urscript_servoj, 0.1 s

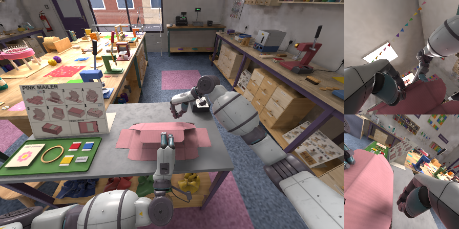R joints 67 27 -37 95 70 -79 -28, 740 -30 107, 1 9 -100, 33 94 9, 0, tips 20 55 151, 30 65 155, 7 61 153. L joints 49 37 -81 127 -84 -84 90, 550 17 143, 98 1 -20, -20 -1 -98, 0, tips 21 -47 153, 30 -66 154, 5 -67 154. Torso joints 483. Base. Head 0 42. Camera 197 0 604, 74 0 -67, 0 -100 0
servoj([1.1767, 0.4659, -0.6475, 1.6634, 1.2229, -1.3755, -0.4820]) # right
rq_move(255) # right
set_thumb([0.020, 0.055, 0.151]) # right
set_index([0.030, 0.065, 0.155]) # right
set_middle([0.007, 0.061, 0.153]) # right
servoj([0.8548, 0.6504, -1.4197, 2.2143, -1.4625, -1.4615, 1.5677]) # left
rq_move(255) # left
set_thumb([0.021, -0.047, 0.153]) # left
set_index([0.030, -0.066, 0.154]) # left
set_middle([0.005, -0.067, 0.154]) # left
set_torso([0.483])
set_base([0.000, 0.000, 0.0000])
set_head([-0.0004, 0.7330])

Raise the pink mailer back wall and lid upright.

servoj([1.1560, 0.4491, -0.6635, 1.6749, 1.1929, -1.3515, -0.4686]) # right
rq_move(254) # right
set_thumb([0.025, 0.081, 0.139]) # right
set_index([0.029, 0.042, 0.144]) # right
set_middle([0.007, 0.053, 0.149]) # right
servoj([0.8549, 0.6502, -1.4190, 2.2157, -1.4575, -1.4606, 1.5664]) # left
set_thumb([0.023, -0.064, 0.147]) # left
set_index([0.029, -0.057, 0.151]) # left
set_middle([0.006, -0.062, 0.152]) # left
set_base([0.000, 0.000, 0.0001])
